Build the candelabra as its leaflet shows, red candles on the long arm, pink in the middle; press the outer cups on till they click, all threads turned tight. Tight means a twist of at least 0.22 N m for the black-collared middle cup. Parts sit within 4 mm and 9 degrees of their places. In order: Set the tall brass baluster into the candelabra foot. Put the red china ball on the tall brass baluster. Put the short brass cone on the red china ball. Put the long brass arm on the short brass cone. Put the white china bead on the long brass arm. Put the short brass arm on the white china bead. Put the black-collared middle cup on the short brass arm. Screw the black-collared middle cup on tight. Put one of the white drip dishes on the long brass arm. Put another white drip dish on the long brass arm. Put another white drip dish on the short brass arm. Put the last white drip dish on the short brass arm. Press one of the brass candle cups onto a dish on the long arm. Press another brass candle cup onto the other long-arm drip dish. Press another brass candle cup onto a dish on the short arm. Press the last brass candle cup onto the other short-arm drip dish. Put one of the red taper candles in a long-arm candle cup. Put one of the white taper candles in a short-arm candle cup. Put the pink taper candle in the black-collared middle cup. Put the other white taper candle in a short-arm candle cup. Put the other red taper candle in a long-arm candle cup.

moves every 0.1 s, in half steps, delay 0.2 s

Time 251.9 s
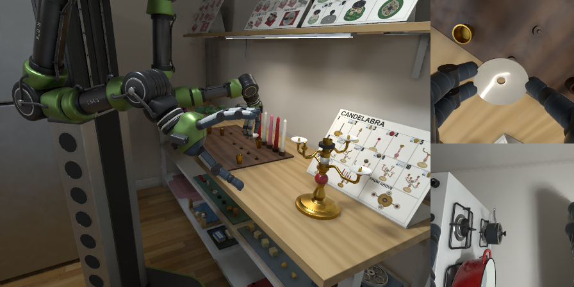C520 R513548368589514457513401494126t500425646i512574647m488574647e388535427 L546597536500600499556501583048t500533645i512468647m488467646e450548513

L540450378496516500500
L538450376496516500500
L538450376498516500500
L538450376498516500500
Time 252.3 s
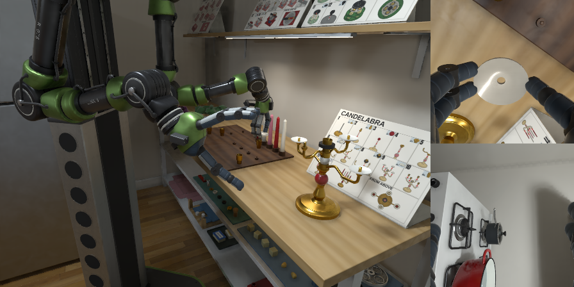C520 R513548368589514457513401494126t500425646i512574647m488574647e388535427 L552588515500600499563501577048t500533645i512468647m488467646e457548514

L538450376498516500500
L538450376498514500500
L538450378498514500500
L538448378498516500500
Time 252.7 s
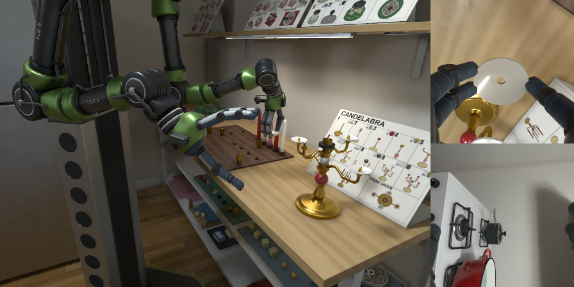C520 R513548368589514457513401494126t500425646i512574647m488574647e388535427 L559580494500600498570501571048t500533645i512468647m488467646e468548511

L538448378498516500500
L536448378498516500500
L536450378498514500500
L536450378498516498500
